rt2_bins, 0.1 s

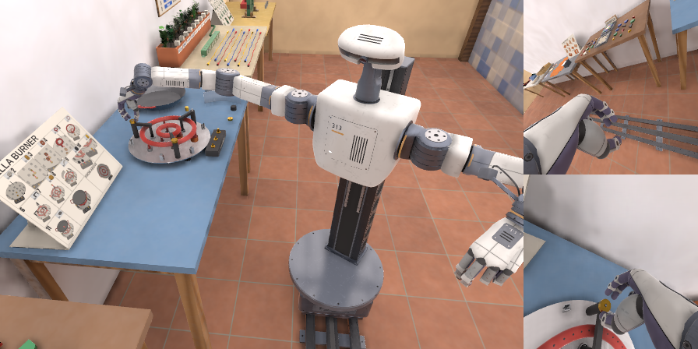R 330 -886 123, 0 0 -100, 23 -97 0, 30, tips 15 25 124, 24 70 125, 6 70 125, -10 41 65, -21 39 59. L 420 410 223, 0 -1 -100, -94 34 0, 25, tips 15 -27 124, 24 -67 126, 7 -67 126, -10 -40 66, -21 -40 60. Base. Camera 1008 308 819, -62 -47 -63, -59 80 -1

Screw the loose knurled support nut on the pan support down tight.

0 128 128 127 128 128 135 172 128 126 128 128 129 128 128 129 129 128 128 128 128 128 129 128 128 128 128 128 128 189 128 128 128 128 128 128 128 128 128 128 128 128 128 128 128 128 128 128
